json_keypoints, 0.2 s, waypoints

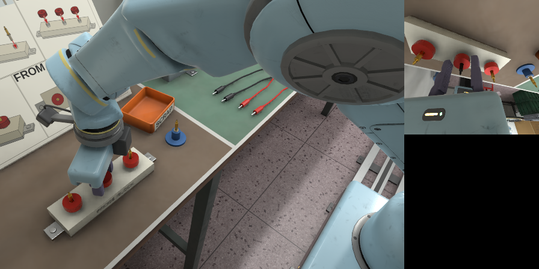R 525 230 49, 0 1 -100, 54 -84 -1, 37. Camera 232 410 490, 37 -58 -72, -78 -62 11
{"arm": {"points": [524.7, 228.5, 168.8, 509.2, 253.7, 49.0, 540.3, 205.6, 48.6]}}

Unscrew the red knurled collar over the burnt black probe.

{"arm": {"points": [518.3, 227.6, 169.1, 513.9, 256.9, 49.3, 523.5, 200.5, 48.8]}}
